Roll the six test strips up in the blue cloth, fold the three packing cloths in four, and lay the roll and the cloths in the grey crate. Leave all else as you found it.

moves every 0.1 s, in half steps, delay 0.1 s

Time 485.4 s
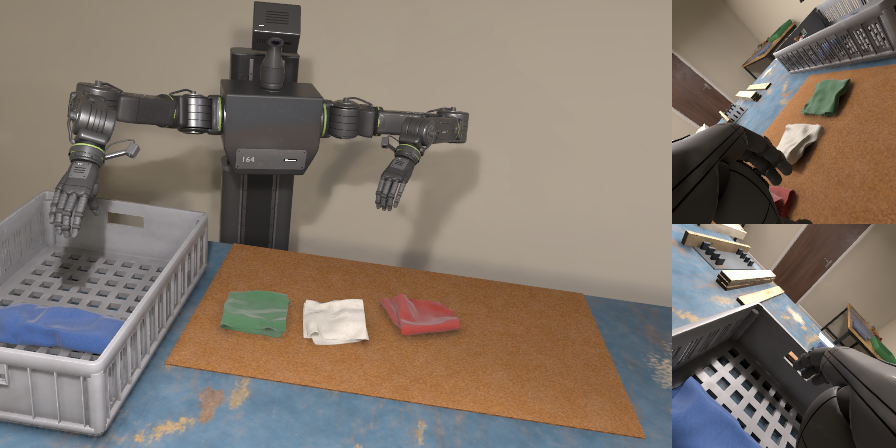C524 R398641538501599490502490401080t513477596i517602597m503602598r490602595l476599577e369612635 L543654636492599485541517590040t513487604i518434605m503435605r489434602l477432592e590627729

R578498543t500507503i500484505m500487504r500487504l500490507
R589498548502496501500t500504502i500485503m500487502r500487502l500490506
R596500551t500504502m500488500r500489500l500492504
R596500551t500505502i500491500m500488500r500488500l500494503e520482492
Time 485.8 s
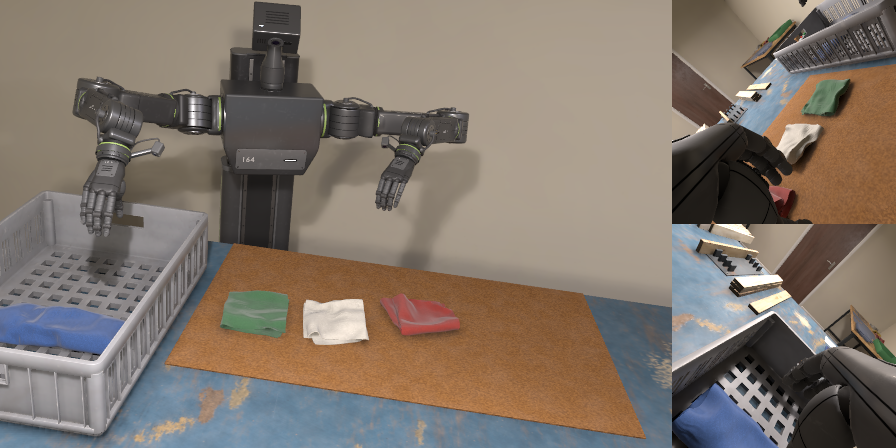C524 R410641544500600490503490401080t513487602i517582605m503585605r490585602l476586587e369609636 L543654636492599485541517590040t513487604i518434605m503435605r489434602l477432592e590628729

R598498552503498500500t500510502i500488500m500488500r500488500
R598498552t500510501i500488500m500488500r500488500l500496502
R598498552503496500500t500510500i500495500m500495500r500495500l500491502
R598498552503496500500t500511500i500496500m500495500r500495500l500490502
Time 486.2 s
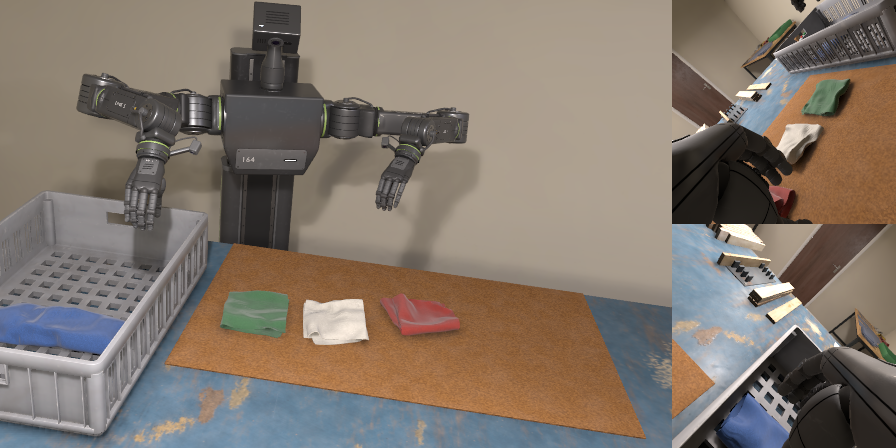C524 R427641553500600491505491401060t513497605i517569605m503570605r490570602l476580590e373606635 L544654636492599485541517590040t513487604i518434605m503435605r489434602l477432592e590628729

R595500553t500512500e543480484
R595504553503498500500t500503500m500499500l500495500e548478485
R595510553503496500500t500512499i500492499m500495499
R592518553t500503500i500499500m500499500
